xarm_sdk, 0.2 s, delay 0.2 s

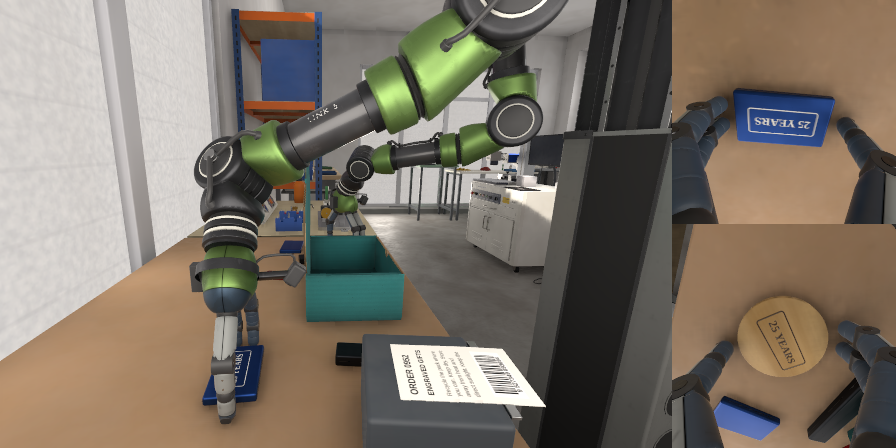R 326 -429 15, 0 0 -100, -46 89 0, 104, tips 0 -61 146, 12 60 146, -12 60 146. L 591 78 15, 0 -1 -100, 11 99 -1, 109, tips 0 63 146, 12 -63 147, -12 -63 147. Base. Camera 555 439 271, -23 -95 -22, -97 23 1
right.set_servo_cartesian([325.9, -429.3, 15.3, 179.8, 0.0, -152.7])
right.set_gripper_position(704)
right.move_thumb(0.0, -61.1, 145.9)
right.move_index(11.5, 60.5, 146.4)
right.move_middle(-11.5, 60.5, 146.4)
left.set_servo_cartesian([590.7, 78.5, 15.1, -179.7, -0.1, 173.9])
left.set_gripper_position(737)
left.move_thumb(0.0, 63.4, 145.6)
left.move_index(11.5, -63.1, 146.6)
left.move_middle(-11.5, -63.0, 146.6)
base.move(0.0, 0.0, 0.0)

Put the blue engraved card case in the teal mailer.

right.set_servo_cartesian([325.7, -429.0, 13.3, 179.7, -0.1, -152.7])
right.set_gripper_position(649)
right.move_thumb(0.0, -57.5, 145.1)
right.move_index(11.5, 54.5, 146.3)
right.move_middle(-11.5, 54.5, 146.3)
left.set_servo_cartesian([590.2, 79.2, 13.2, -179.8, -0.1, 173.9])
left.set_gripper_position(685)
left.move_thumb(0.0, 59.5, 145.7)
left.move_index(11.5, -58.2, 146.7)
left.move_middle(-11.5, -58.2, 146.7)
base.move(0.2, 0.1, 0.0)
